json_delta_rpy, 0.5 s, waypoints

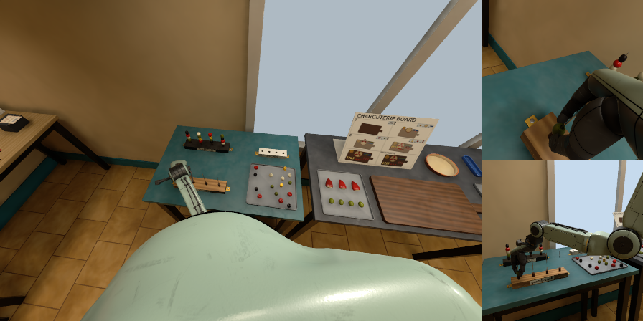R 651 145 72, 0 14 -99, 100 -2 0, 9, tips 19 36 148, 21 75 150, 8 54 76, -13 50 67. Base. Camera 97 -24 927, 53 -19 -83, -34 -94 0

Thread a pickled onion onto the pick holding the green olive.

{"arm": {"position": {"x": -3.6, "y": -7.2, "z": 55.9}, "grip": 0.16, "thumb": {"thumb_x": 0.0, "thumb_y": -6.8, "thumb_z": 0.0}, "index": {"index_x": -1.0, "index_y": 7.1, "index_z": 0.0}, "middle": {"middle_x": 0.0, "middle_y": -0.8, "middle_z": 9.0}, "ring": {"ring_x": 0.1, "ring_y": -1.7, "ring_z": 11.2}}}
